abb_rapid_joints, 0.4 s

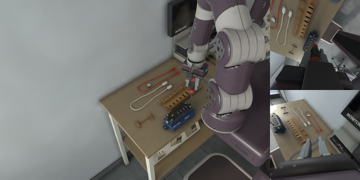R joints 27 9 55 106 99 46 -11, 409 -192 218, 52 53 -67, 84 -45 29, 26. L joints -27 6 34 124 0 15 -45, 288 71 218, 1 -1 -100, -95 -30 -1, 30. Torso joints 814. Base. Camera -156 618 940, 60 -34 -73, -59 -80 -11
T_ROB_R: MoveAbsJ [27.3,9.0,55.5,106.2,98.5,45.5,-10.9], vmax, fine, tool0;
T_ROB_R: g_MoveTo 26.2;
T_ROB_L: MoveAbsJ [-27.4,6.3,34.0,124.1,0.2,14.9,-45.3], vmax, fine, tool0;
T_ROB_L: g_MoveTo 29.9;
Set_torso [813.7];
Set_base [0.0,0.0,0.0];

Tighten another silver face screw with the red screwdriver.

T_ROB_L: MoveAbsJ [-27.1,6.7,33.7,123.9,0.5,15.1,9.7], vmax, fine, tool0;
T_ROB_L: g_MoveTo 0.3;
